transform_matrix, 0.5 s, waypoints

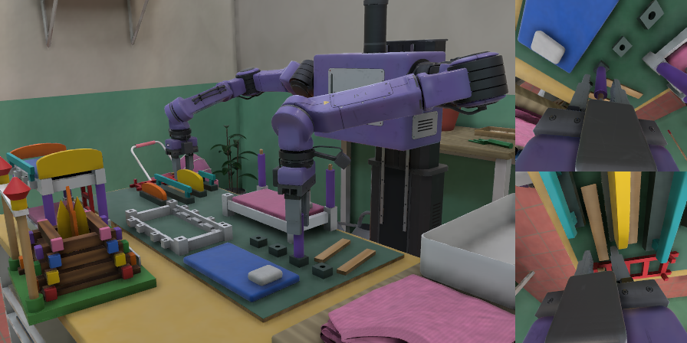R 414 -482 41, 0 0 -100, 100 2 0, 35. L 540 224 95, 0 0 -100, -86 -51 0, 40. Base. Camera 1152 918 440, -58 -78 -25, -80 60 -3
right matrix: -0.017 1.000 -0.002 0.414 1.000 0.017 0.000 -0.482 0.000 -0.002 -1.000 0.041; gripper: 0.035
left matrix: 0.511 -0.860 0.000 0.540 -0.860 -0.511 0.004 0.224 -0.003 -0.001 -1.000 0.095; gripper: 0.040
base: 0.000 0.000 0.000

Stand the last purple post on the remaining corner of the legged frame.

right matrix: -0.017 1.000 -0.002 0.413 1.000 0.017 0.000 -0.482 0.000 -0.002 -1.000 0.040
left matrix: 0.511 -0.860 -0.001 0.540 -0.860 -0.511 0.004 0.224 -0.003 -0.001 -1.000 0.091; gripper: 0.000
